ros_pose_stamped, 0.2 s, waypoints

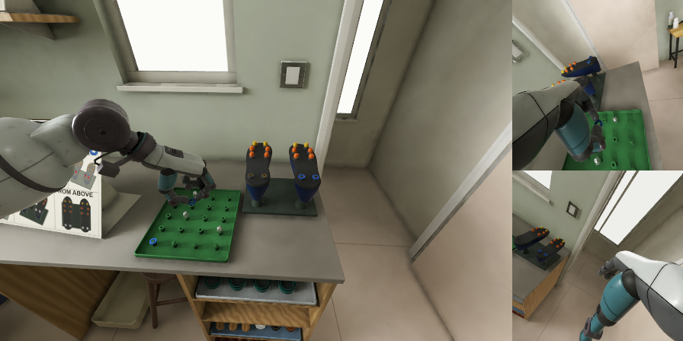R 469 -433 469, 0 0 -100, 100 0 0, 119, tips 21 -14 152, 30 130 154, 6 130 155. L 608 189 146, 0 0 -100, -48 88 0, 3, tips 24 -39 134, 27 -71 136, 8 -55 81. Base. Head 3 36. Camera 244 5 514, 81 4 -59, 5 -100 0
right_pose: {position: {x: 0.4690, y: -0.4328, z: 0.4692}, orientation: {x: 0.707, y: 0.707, z: -0.001, w: 0.002}}
right_gripper: {position: 0.1190}
right_thumb: {thumb_x: 0.0213, thumb_y: -0.0136, thumb_z: 0.1519}
right_index: {index_x: 0.0299, index_y: 0.1296, index_z: 0.1536}
right_middle: {middle_x: 0.0057, middle_y: 0.1303, middle_z: 0.1545}
left_pose: {position: {x: 0.6083, y: 0.1887, z: 0.1463}, orientation: {x: 0.248, y: -0.969, z: -0.001, w: 0.002}}
left_gripper: {position: 0.0034}
left_thumb: {thumb_x: 0.0243, thumb_y: -0.0394, thumb_z: 0.1335}
left_index: {index_x: 0.0273, index_y: -0.0714, index_z: 0.1356}
left_middle: {middle_x: 0.0085, middle_y: -0.0549, middle_z: 0.0815}
base: {forward: 0.0000, left: 0.0000, turn_left: 0.000}
head: {pan: 0.053, tilt: 0.628}

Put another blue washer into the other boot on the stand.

right_pose: {position: {x: 0.4688, y: -0.4329, z: 0.4693}, orientation: {x: 0.707, y: 0.707, z: 0.000, w: 0.002}}
right_thumb: {thumb_x: 0.0212, thumb_y: -0.0135, thumb_z: 0.1519}
right_index: {index_x: 0.0300, index_y: 0.1295, index_z: 0.1536}
left_pose: {position: {x: 0.6282, y: 0.1547, z: 0.1873}, orientation: {x: 0.248, y: -0.969, z: -0.001, w: 0.001}}
left_gripper: {position: 0.0000}
left_thumb: {thumb_x: 0.0245, thumb_y: -0.0429, thumb_z: 0.1319}
left_index: {index_x: 0.0276, index_y: -0.0680, index_z: 0.1335}
left_middle: {middle_x: 0.0084, middle_y: -0.0549, middle_z: 0.0814}
base: {forward: -0.0001, left: 0.0001, turn_left: 0.000}
